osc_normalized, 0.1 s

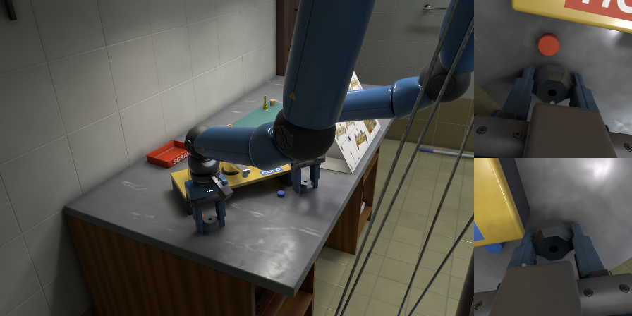R 413 -81 16, 0 0 -100, -27 -96 0, 47. L 453 221 14, 0 0 -100, -27 -96 0, 47. Base. Camera -235 653 601, 71 -54 -45, -63 -78 -5

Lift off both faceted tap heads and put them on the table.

[0.000, 0.000, 0.000, 0.000, 0.000, 0.000, 0.22, -0.002, -0.003, -0.003, 0.000, 0.000, 0.000, 0.22, 0.000, 0.000, 0.000]
